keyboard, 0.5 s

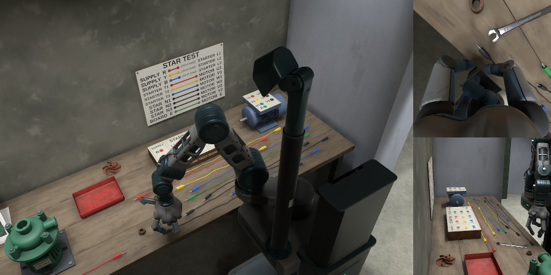R -215 1177 795, 0 100 0, 86 1 51, 0, tips 0 -35 157, 20 0 157, 0 -23 98, -20 0 157. Base. Camera 2006, -4 67 74, 100 7 0

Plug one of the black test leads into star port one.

> a21 f40 w16 k2 e1 j3
